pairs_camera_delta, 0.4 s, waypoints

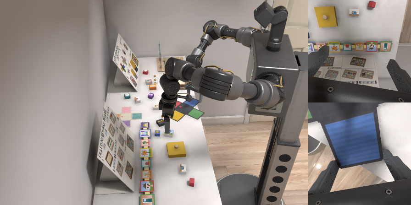R 276 -28 2192, 2 80 60, -77 -37 52, 84. L 69 89 1459, 2 80 60, -19 59 -78, 110. Base. Camera 1321, -2 -80 -60

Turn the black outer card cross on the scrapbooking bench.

R: position x=+0 y=+3 z=+3 rotation rx=+0.0 ry=+0.4 rz=+0.3 grip=+11 | L: position x=-1 y=+1 z=+0 | base forward=+0 left=+0 turn_left=+0.0
